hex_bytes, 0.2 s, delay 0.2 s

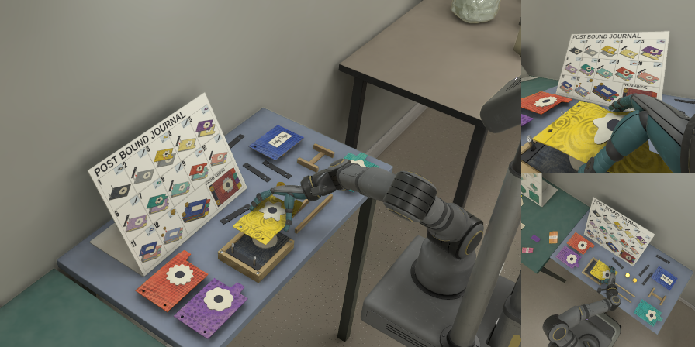R 62 1190 1241, -48 71 -51, -79 -9 61, 81, tips 13 -16 100, 18 90 103, 4 92 104. Base. Camera 1264, 2 64 76, 100 -4 0

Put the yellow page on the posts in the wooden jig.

82B7E5839800800800000800800800800800800800800800800800800
